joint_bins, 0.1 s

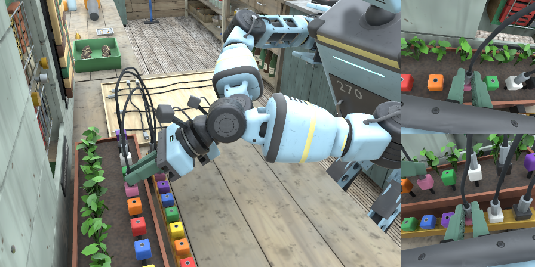R joints 133 -2 -120 67 -138 61 103, 744 3 107, 90 -10 -43, -11 -99 0, 13. L joints 118 11 -76 45 -114 41 15, 830 75 157, 77 -33 -54, -40 -92 0, 13. Torso joints 353. Base. Camera 970 615 577, -40 -76 -52, -88 47 0

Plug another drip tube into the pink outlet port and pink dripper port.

134 130 129 136 123 133 133 0 130 137 126 147 119 127 143 0 128 128 128 128
